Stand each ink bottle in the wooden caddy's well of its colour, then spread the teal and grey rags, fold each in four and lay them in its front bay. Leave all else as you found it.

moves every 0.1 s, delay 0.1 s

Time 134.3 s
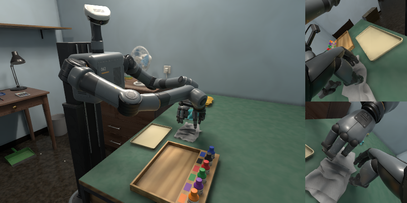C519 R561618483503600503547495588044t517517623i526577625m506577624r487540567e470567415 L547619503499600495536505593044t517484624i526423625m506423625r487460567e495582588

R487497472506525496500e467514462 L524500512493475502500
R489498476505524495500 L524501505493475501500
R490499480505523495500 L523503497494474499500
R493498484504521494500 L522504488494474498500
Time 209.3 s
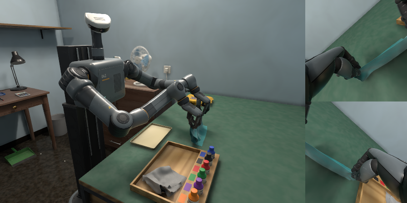C519 R551614466500600500588499453000t516534623i523546624m506545623r486542556e463588418 L575614511500600500412500547000t516463624i524449625m506451625r486458556e497583594

R477524512 L477524513
R477524512 L477523512
R479522511 L478522511
R481520510 L481520510
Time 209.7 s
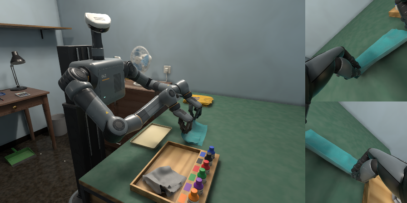C519 R541625472500600500588500453000t516534623i523546624m506545623r486542556e457595418 L565624517500600500412500547000t516463624i524449625m506451625r486458556e487585600

R486516507 L486516508
R490511505 L490511505
R495505502
R498502501 L499501501
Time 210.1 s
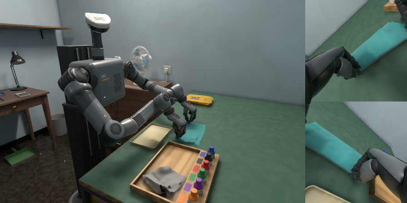C519 R536631475500600500588500452000t516534623i523546624m506545623r486542556e454597419 L559630520500600500412500547000t516463624i524449625m506451625r486458556e482585602

L500500500
hold
Li499511496m500510495
R499499500t502511496i500502500m500503499r500500502 L499499501t502487495i500503498m500501497r500501502
R498498500t501495500i501516503m500519502r500498506e501497497 L498498501t501506499i501487501m500485500r500501505
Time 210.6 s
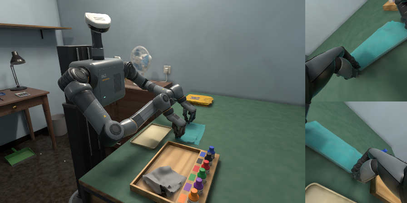C519 R536631475500600500588500452000t516534623i523547624m506545623r486542556e454597419 L559630520500600500412500547000t516463624i524449625m506451625r486458556e482585602

R497498501t500485500i502526502m500525501r500499507 L497498502t500518499i502477500m500473501r500500507
R497498502t500482501i503528500r500500507 L496499502t500522500i502477500m500477500r500500507
R496499503i502518497m500516500r500499505 L496499502t500516500i502484498m500486499r500501505
R496499502t500495500i501508498 L496499502t500506500i501494499r500502504
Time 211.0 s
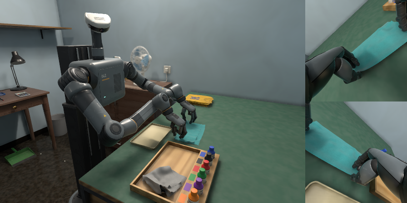C519 R534630476500600500588500453033t517520624i526571626m506569624r487541564e454597418 L558630521500600500412500547036t517480624i526427626m506427625r487458564e480584603

R496499502 L496499502r500501502
R496498502 L496498501
R496489502 L496489501
R496480502 L496479502
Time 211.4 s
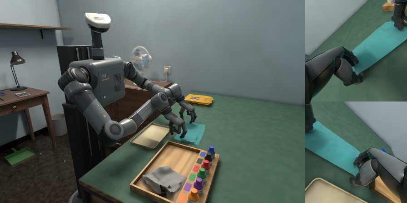C519 R533629476500600500588500453042t517518624i526576624m506576624r487540566e454597418 L556629522500600500412500547042t517483624i526424625m506424624r487460567e479583605

R497475502 L496475502
R500476501500498500500 L496477501500501500500
R507482499500491500500 L498483499500509500500
R514489497500483500500 L500489496500517500500
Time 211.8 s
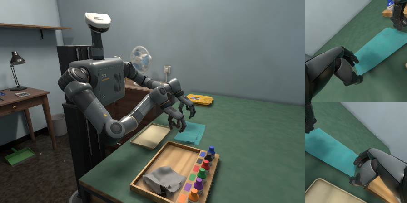C519 R532619477500600500589500455042t517518624i526576624m506576624r487540566e456595418 L555619522500600500413500549042t517483624i526424625m506424624r487460567e480579607

R522494494500477500500e504485481 L501494493500523500500
R526497493500474500500e504483480 L501497492500526500500
R528499493500473500500 L501499492500527501500
R528500494500472500500 L501500491500527501500
